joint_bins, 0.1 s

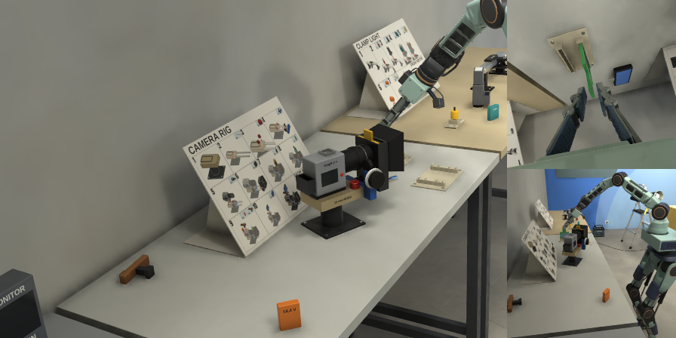R joints 38 52 -7 73 57 36 -82, 663 -412 136, 64 -1 -77, 2 100 0, 24. Torso joints 417. Base. Camera -191 1514 870, 53 -76 -38, -84 -54 -10

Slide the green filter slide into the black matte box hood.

128 128 128 128 128 128 128 0 128 128 128 128
